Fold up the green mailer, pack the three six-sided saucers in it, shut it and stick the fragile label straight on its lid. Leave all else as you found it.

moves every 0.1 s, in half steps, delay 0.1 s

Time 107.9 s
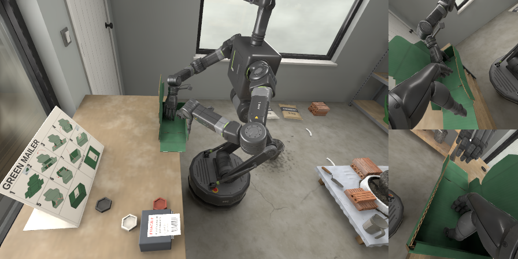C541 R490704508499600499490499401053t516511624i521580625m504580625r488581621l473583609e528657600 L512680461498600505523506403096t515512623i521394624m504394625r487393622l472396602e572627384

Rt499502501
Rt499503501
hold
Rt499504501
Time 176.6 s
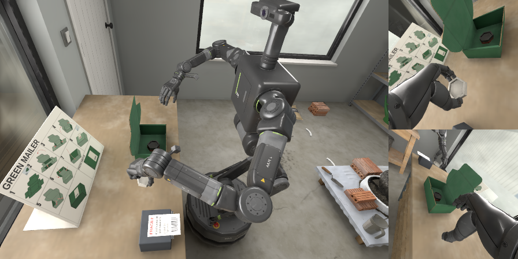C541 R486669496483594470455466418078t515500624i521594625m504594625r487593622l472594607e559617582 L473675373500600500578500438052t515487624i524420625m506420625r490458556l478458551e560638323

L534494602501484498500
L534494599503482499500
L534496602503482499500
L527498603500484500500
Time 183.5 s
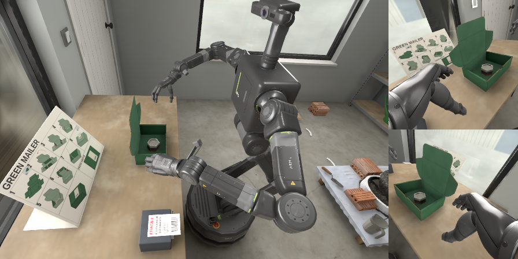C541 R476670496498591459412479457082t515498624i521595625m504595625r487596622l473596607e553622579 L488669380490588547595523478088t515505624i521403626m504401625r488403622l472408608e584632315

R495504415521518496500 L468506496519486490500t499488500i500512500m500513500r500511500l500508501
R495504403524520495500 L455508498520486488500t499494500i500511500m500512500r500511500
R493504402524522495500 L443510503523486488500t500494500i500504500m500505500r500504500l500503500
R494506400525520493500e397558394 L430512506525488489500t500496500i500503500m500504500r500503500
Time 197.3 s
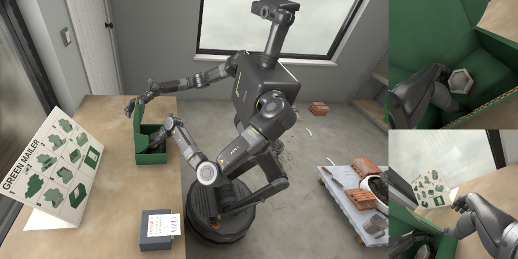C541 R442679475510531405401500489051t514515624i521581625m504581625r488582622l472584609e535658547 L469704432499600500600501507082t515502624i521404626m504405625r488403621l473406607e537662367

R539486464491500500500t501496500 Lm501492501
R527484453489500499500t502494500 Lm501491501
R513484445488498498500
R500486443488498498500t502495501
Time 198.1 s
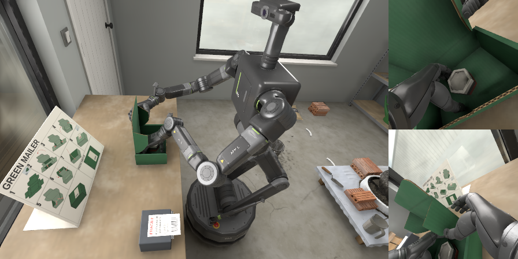C541 R448674461511519402401500488057t514509625i521581625m504581625r488582622l472584609e537662543 L469704432499600500600501507083t515502624i521404626m504405625r488403621l473405607e537662367

Rt502502500 Lm501490500
R499500497t501503500i500495500m500495500r500495500l500495500 Lt501501500
R502500497t500505500
R505500496t500505500i500495500m500495500r500495500l500495500
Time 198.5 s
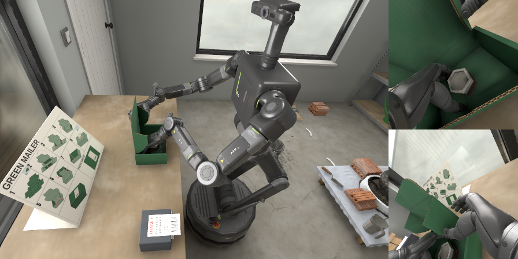C541 R448674461511519402401500489055t515510625i521580625m504581625r488581622l472583609e537662543 L469704432499600500600501507083t515502624i521404626m504403625r488403621l473405607e537662367

R506500497t500505500i500495500m500495500r500495500l500495500 Lm500493501
R506500497t500505500i500495500m500495500r500495500l500495500
R505500498t500505500i500495500m500495500r500495500l500495500 Lm500494501
R504500493t500504500i500495500m500495500r500495500l500495500 Lm500495501
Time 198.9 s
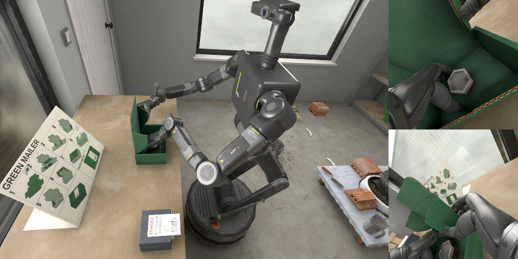C541 R450674461511519402401500489043t515516624i521573625m504574625r488574622l472576609e538662544 L469704432499600500600501507084t515502624i521404626m504402625r488403621l473405607e537662367

R500500484497500501500t500505500i500495500m500495500r500495500l500495500
R498500476t500505500i500495500m500495500r500495500l500495500 Lt500501500m500496501
R496500475498500499500t501502500i500499500m500499500r500494500l500495500
R494500478t501506499i500498499m500499499 Lm500496501
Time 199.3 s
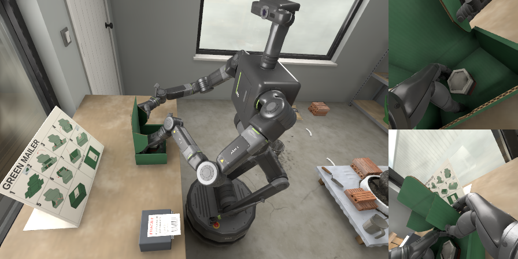C541 R450674459511518402401499488033t515520625i521568626m504568625r488568622l472570609e538663543 L469704432499600500600501507085t515502624i521404626m504402625r488403621l473405607e537662367

R494500483m500500499 Lm500497501
R493498484t501507499i500496499m500497499l500497500 Lt500499500i500499500
R494500485l500497500 Lt500494501i500501500m500501500
R493500487i500497500m500498500r500499500 Lt500490501i500504500m500503500
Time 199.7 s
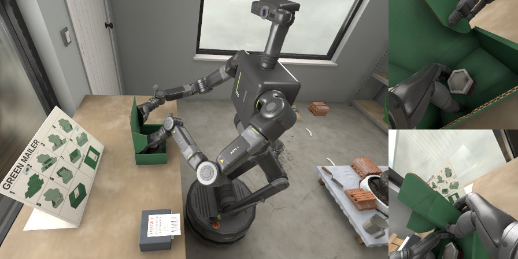C541 R449674455511517402401500488024t515526624i521565624m504566624r488564622l472565609e536663540 L469704432499600500600501507085t515503624i521403626m504402625r488403621l473405607e537662367

R493500489t500503499i500498500m500499500l500498500 Lt500489501
R492500491t500503499i500498500m500498500l500498500 Lt500490501
R492500493t500503500i500498500r500499500 Lt500493501
Lt500496500i500501500
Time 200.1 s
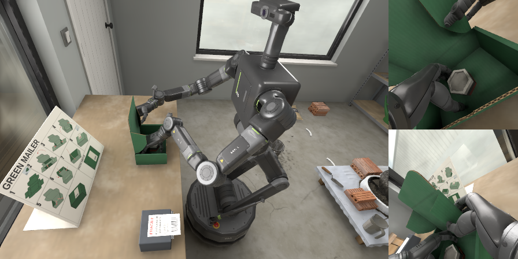C541 R448675454511517402401500488019t515529623i521562624m504564624r488563622l472562609e535663539 L469704432500600500600500507081t515500625i521406626m504402624r488403621l473405607e537662367

R498498496t500503500i500498500m500499500l500499500 Lt500498500
Rt500505499i500497499m500498500r500499500l500498500 Lt500499500i500499500
Rt500506499i500496500m500497500
Rt501507499r500498499l500498500 Lt500499500m500502501
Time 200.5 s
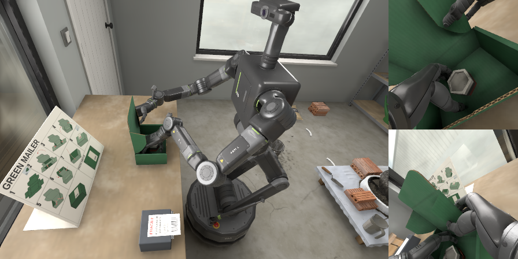C541 R447674453511517402401500488015t515531623i521560624m504562624r488562622l472561609e535663539 L468704432500600500600500507081t515501624i521406626m504403624r488403621l472404607e537662367

Rt501508498i500495499m500497500 Lt500500501
Rt501509498i499494498m500497500l500497500
Rt501509498i499493498m500496500
Rt501509497i499493498m500497499 Lt500499500
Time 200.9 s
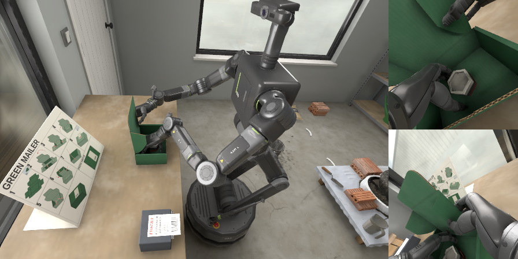C541 R447674453511517402401500489007t516536622i521557624m504558624r488561621l472558609e535663539 L468704432500600500600500507081t515501625i521405626m504403624r488403621l472404607e537662367

Rt501509497i500492498m500497499l500498500 Lt500495500i500502500m500502501
Rt501510497m500497499l500498500 Lt500491500i500504501m500503501
R499500502t500505499i500496499m500498500l500499500
R501500507t500501500i499500500m500501500l500501500e500494509 Lt500494501i500502501
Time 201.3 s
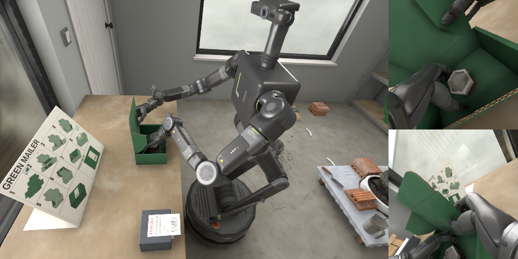C541 R447674453511517402401500489005t515536623i521556625m504557625r488561621l472556609e535663539 L468704432500600500600500507080t515499625i521406626m504403625r488403621l472404607e537662367

R501500510t500499500i499501500r500501500l500502500 Lt500497501i500501500m500503501
R499500513t500499500i500502500m500502500r500502500l500503500 Lt500499500i500500499m500502501
R500500512t500498500i500503500m500503500r500503500l500504500
R502498513t500499499i500503499m500503500r500504500l500504500 Lt500497500i500501500m500503501
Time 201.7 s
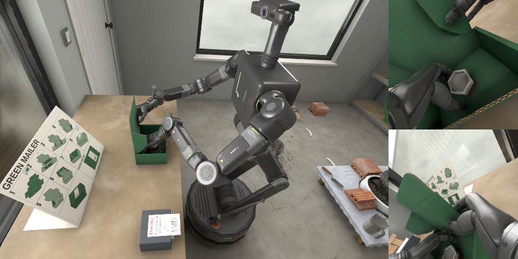C541 R447675456511517402401500489011t515533624i520559625m504559625r488562621l472559609e535663540 L468704432500600500600500507079t515499625i521407625m504403625r488403621l472404607e537662367

R500498521502500501500t500492500i500510500m500510500r500508500l499511500 Lt500498500i500500501m500502500
R496496544508500502500t500487500i501514500m500511500r500509501l500514500 Lt500499500i500499500
R493496561513500501500t500486500m500510500 L507496495m500502501
R495494566515500502500t500491500i501505500l501507500 L505458496t500501500e485484494
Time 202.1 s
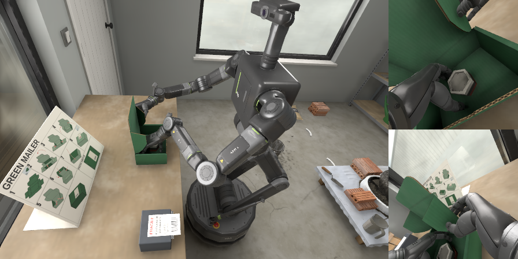C541 R447675464511522403401500489036t515521624i521573625m504570625r488572622l472572609e536660546 L469704432501600500600499507079t515499625i521406626m504403625r488403621l472404607e537662367

R501496567518500501500t500499501 L501418498t500504500i500498500m500501501e473470494
R508494567520500502500t500503501m500501501r500501500 L500396500e469466498
R511494554517500503500 L504414500500498500500e473472503
R509496526511500501500i500499500 L503454499e485484503
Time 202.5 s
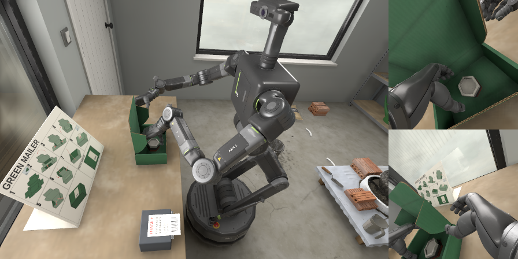C541 R447674477510533406401500489038t515519624i521573625m504573625r488573622l472575609e538655553 L469688432501600500600499507083t515502625i521404626m504404626r488403621l472404607e533657366

Le495494502
hold
hold
hold
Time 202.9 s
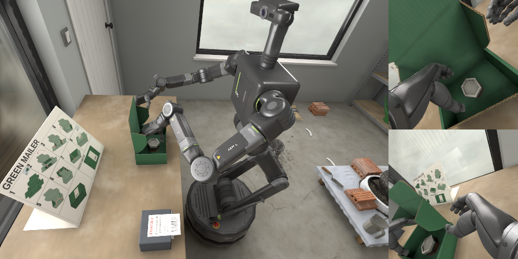C541 R447674479510536407401500489037t515521624i521572625m504573626r488573622l472575609e539653556 L469685432501600500600499508084t515503625i521404626m504404626r488403621l472404607e531655366

hold
R504496500 L504498498
L503498495
hold
hold
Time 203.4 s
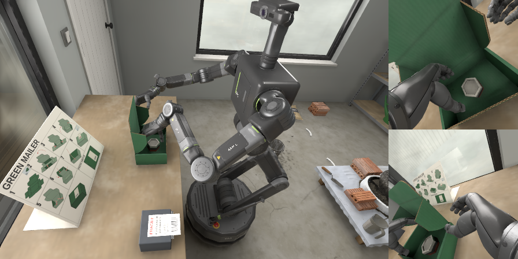C541 R448674479510536407401500489037t515521624i521572625m504573626r488573622l472575609e539652556 L469685431501600500600499508084t515503625i521404626m504404626r488403621l472404607e531655366

hold
R510472499514500508500 L520464502
R516446500527498513500 L540434502
R520430502535498515500 L567434499500504500500
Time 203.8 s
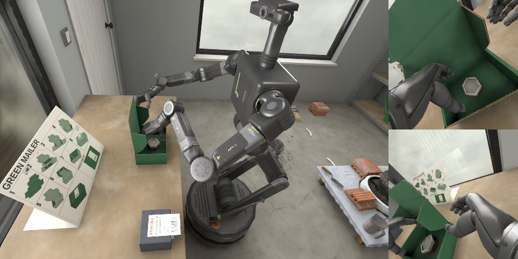C541 R449670479509545411401497489037t515521624i521572625m504573626r488573622l472575609e539647560 L472678432501600500600499508083t515503625i521404626m504404626r488403621l472404607e530654366

R522432501535500515500 L584458490500508500500
R521432500535500515500 L570478461502518505500
R520434497535498515500 L546488432502528508500
R520434497535498515500 L528494415501534510500e568478384
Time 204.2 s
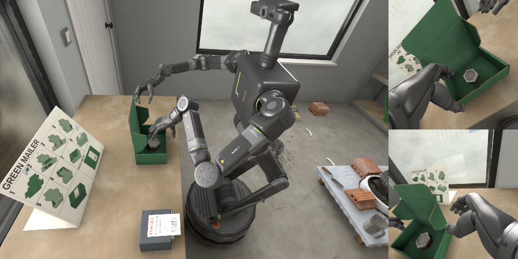C541 R453657481503567426402489486037t515521624i521572625m504573626r488573622l472575609e537632568 L486672425497600501600503496084t515503625i521404626m504404626r488403621l472404607e537654354

R520438497536498513500 L519496414503536511500e577466385
R517436498536500513500 L516498415503536511500
R516436493535500515500e477464496 L515498417503536511500
R514436480536500513500 L514498418503534511500
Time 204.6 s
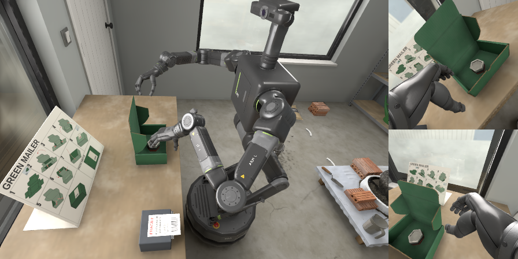C541 R456644481495584446403483482037t515521624i521572625m504573626r488573622l472575609e534624569 L488672407490599504595511470084t515503625i521404626m504404626r488403621l472404607e555646331

R509438464535502511500 L508500424503534511500
R498438442536506509500 L492502436504536509500
R490440423537508507500 L474504449507536508500
R484446411536508506500 L460506461508534507500
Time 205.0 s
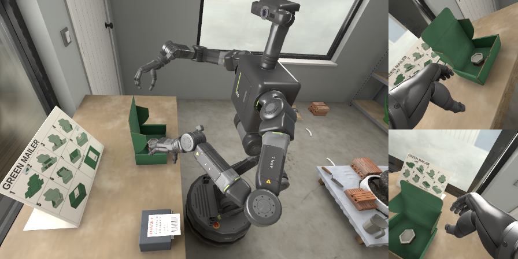C541 R456632471487594469404481481037t515521624i521572625m504573626r488573622l472575609e519619557 L487672394485598510583518447084t515503625i521404626m504404626r488403621l472404607e568634319

R482454405534508505500 L449506469508534507500
R482470398529506502500e424450379 L445506476506536506500
R482486398522504501500 L445508480506536506500
R482502398517502503500 L446508481506536506500
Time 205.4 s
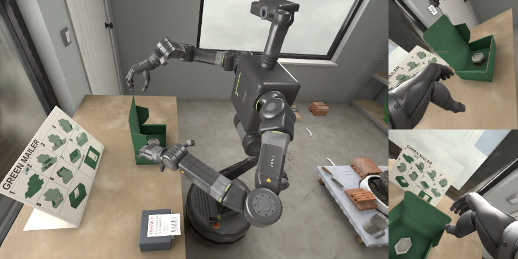C541 R451626450485598490403483482037t515521624i521572625m504573626r488573622l472575609e502609532 L476674388485597519566524429083t515503625i521404626m504404626r488403621l472404607e563634320

R482508405514500503500 L445508483508536507500
R491508440 L445506483507536508500
L445508483505536507500
L445506483505536507500
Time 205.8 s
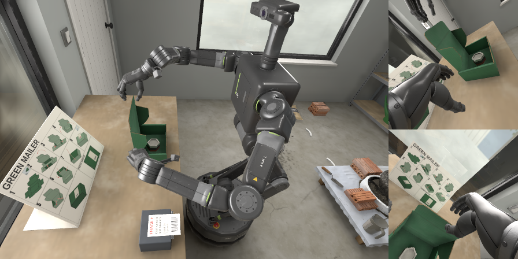C541 R448627437484599497403483480037t515521624i521572625m504573626r488573622l472575609e498608517 L464677384487595528545531416083t515503625i521404626m504404626r488403621l472404607e552639328

L449506485506534506500
L470504492502520504500
L490500497
L501498498499500502500
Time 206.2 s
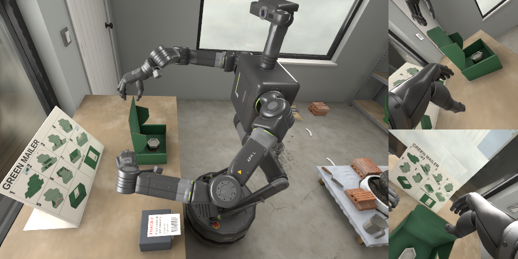C541 R448628437483599497403483481037t515521624i521572625m504573626r488573622l472575609e498608518 L456678382489594533530534411083t515503625i521404626m504404626r488403621l472404607e542640336

R504496500
hold
hold
hold
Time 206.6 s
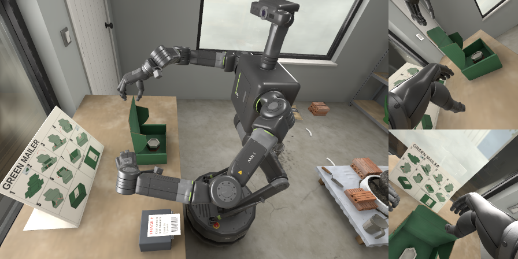C541 R448627437483599497403483480037t515521624i521572625m504573626r488573622l472575609e498608518 L456678382489594533530535411083t515503625i521404626m504404626r488403621l472404607e542640336

hold
R502498505
L502496504
R502500505
hold
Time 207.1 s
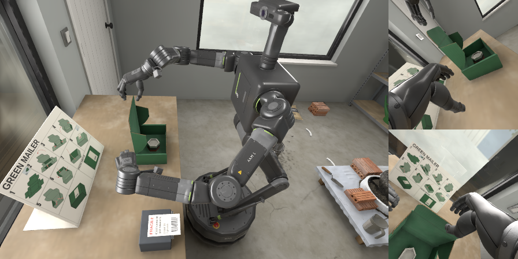C541 R448627437483599497403483481037t515521624i521572625m504573626r488573622l472575609e498608518 L456678382489594533530535411083t515503625i521404626m504404626r488403621l472404607e542640336

hold
hold
R502524501t500505500i500497501m500494500r500495500l500495500 Lt500496500i500504500m500504500r500505500l500505502
R502550501
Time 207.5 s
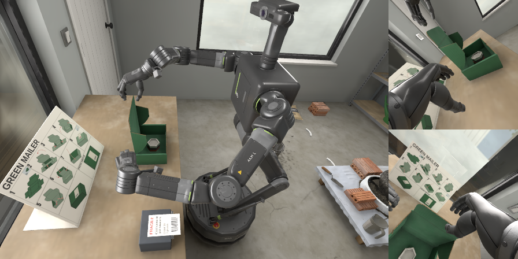C541 R448628438483599497403483480037t515521624i521572625m504573626r488573622l472575609e498608518 L456678382489594533530535411083t515503625i521404626m504404626r488403621l472404607e542640336

R502566504t500505500i500496500m500494500r500495500l500495500 Li500504500m500504500r500505500l500505502
R502558504t500504500i500493500m500494500r500495500l500495500e505528507 Lt500497500i500504500m500505500r500505500l500505501
R501536503t500504500m500494500r500495500l500495500 Lt500497500i500504500m500505500r500505500l500504500
Rt499504500i500494500m500494500r500495500l500495500 Li500504500m500505500r500505500l500504500
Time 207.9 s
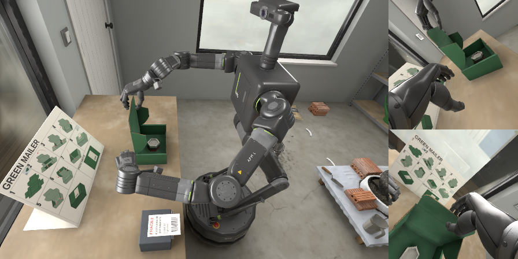C541 R448641438483599497403483480022t516527624i521565626m504564626r488565622l472567609e499615520 L456678382489594533530535411071t515497625i521411626m504411626r488411621l473413609e542640336

R503500502t499504500i500493500m500494500r500495500l500494500 Lt500497500i500504500m500505500r500505500l500504500
R503498502t500504500i500494500m500494500r500495500l500494500 L499500506t500497500i500504500m500505500r500505500l500505500
Rt500505500i500494500m500494500r500495500l500494500 L480516528i500504500m500505500r500505500l500505500
R507500504499500502500t500505500i500493499m500494499r500495500l500494500 L460534551t500497500i500504500m500505500r500505500l500504500
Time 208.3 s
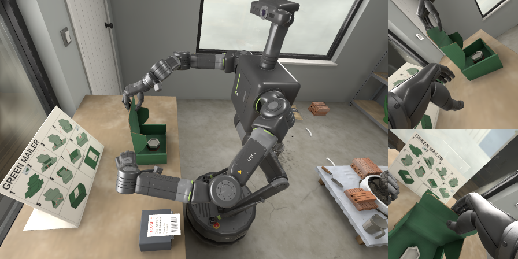C541 R448641437483599497403483480010t515532624i521558626m504556626r488559622l472560609e499615520 L455679384489594533530535411063t515494625i521415626m504417626r488417621l473419609e540641338

R533506507499500506500t500505500i500493500m500494500r500495500l500494500 L452544565t500497500i500504500m500506500r500505500l500504500
R562514512499500511500t500505500i500494500m500496500r500495500l500494500 L453544567t500497500i500505500m500506500r500505500l500505500
R581516511497500514500t500505500r500495500 L460538574t500496500i500505500m500506500r500505500
R584518510497500514500t500502500i499496499m500498499r500495500l501497500 L470530577i500505500m500506500r500505500l499504500e461502561
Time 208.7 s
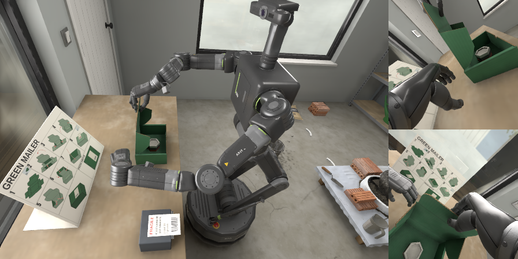C541 R456643439478597496405477481001t515537625i522553626m504552626r488554622l472554610e500617523 L445688396489594533530535411054t515491625i521420626m504424626r488423621l473424609e532643349

R584524510497500514500t501511496i499491497m500495498r500494500l501496500 L481520586t500496500i500505500m500506500r499505500l500505500e471502551
R579528510497500517500t502521491i498486494m501493496 L491512589t500495500i500505500m500506500r499505500e479506541
R577536509496500519500t503528486i498483492m501491495e510530510 L499508596t500495500i500506500m500506500r500505500l500505500
R573544509497500521500r501495498e511536504 L503502596t500494500i500506500m500506500r500505500l500505500
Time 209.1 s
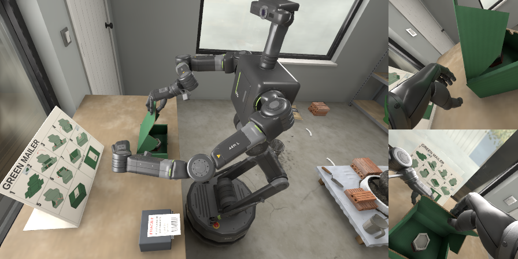C541 R474649441464593493409463482000t515538624i521551626m504550625r487549622l473549610e503625527 L442693417489594533530534411041t515486625i521427626m504432626r487430621l473429609e525644362

R569550509495500525500t503528487i498483492e513544501 L506496595t500494500i500506500m500506500r500505500l500505500
R567556508494500527500 L511498587t500493500i500506500m500506500r500505500l500505500
R564560509495500529500i496484493 L520498557t500493500i500506500m500506500r500505500l500505500
R556558506496500528500 L528498523t500493500i500506500m500506500r500505500l500505500
